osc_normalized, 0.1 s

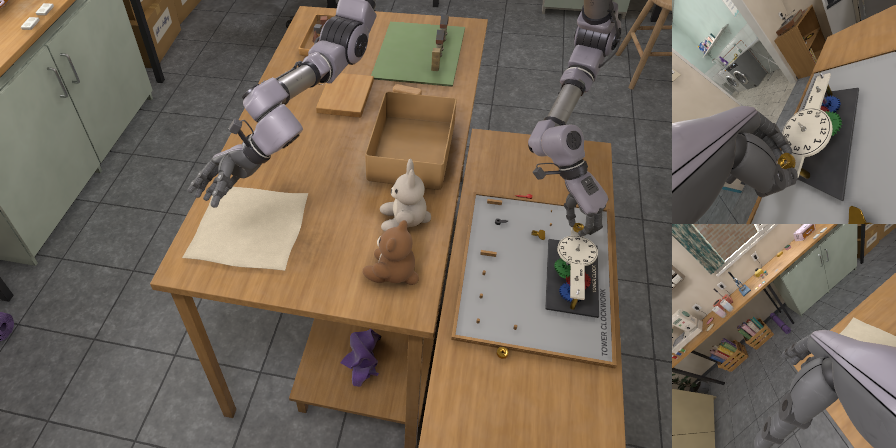R 774 -276 354, 87 -8 -49, -31 -86 -40, 96, tips 15 -12 123, 26 105 124, 5 106 125, -16 106 122, -40 102 103. L 218 383 92, 0 3 -100, -39 -92 -3, 18, tips 15 -31 124, 22 -64 125, 5 -64 125, -12 -42 57, -28 -40 52. Base. Camera 1383 536 1305, -53 -41 -74, -55 83 -6

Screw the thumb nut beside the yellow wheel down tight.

[0.000, 0.000, 0.000, 0.000, 0.000, 0.000, -1.00, 0.000, 0.000, 0.000, 0.000, 0.000, 0.000, 0.000, 0.000, 0.000, 0.000, 0.000, 0.000, 0.000, 0.000, 0.000, 0.000, 0.000, 0.000, 0.002, -0.001, -0.331, 0.94, 0.000, 0.000, 0.000, 0.000, 0.000, 0.000, 0.000, 0.000, 0.000, -0.001, -0.006, -0.004, 0.000, 0.000, 0.000, 0.000, 0.000, 0.000]
